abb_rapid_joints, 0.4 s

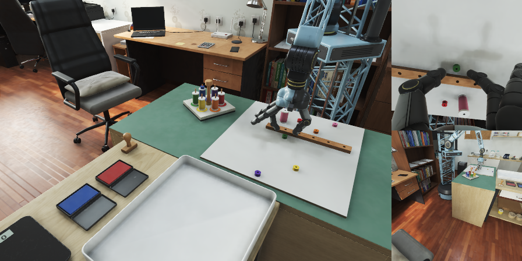R joints -53 44 -6 110 10 26 80, 474 457 838, 0 0 -100, 76 -65 0, 48, tips 0 -37 175, 30 124 157, 0 34 178, -30 125 157. Torso joints 539. Base. Camera 1014 1182 1390, -19 -81 -56, -97 24 -2
MoveAbsJ [-52.9,43.9,-6.4,110.4,9.7,26.4,80.0], vmax, fine, tool0;
g_MoveTo 47.6;
Set_thumb [0.0,-37.0,175.4];
Set_index [30.3,124.4,157.3];
Set_middle [0.0,33.9,177.7];
Set_ring [-30.3,124.6,157.1];
Set_torso [538.8];
Set_base [0.0,0.0,0.0];

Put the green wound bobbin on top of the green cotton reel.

MoveAbsJ [-52.7,45.0,-6.1,110.5,9.9,25.2,79.9], vmax, fine, tool0;
g_MoveTo 35.2;
Set_thumb [0.0,-29.3,175.4];
Set_index [30.3,124.4,157.9];
Set_middle [0.0,26.3,177.7];
Set_ring [-30.3,124.7,157.3];
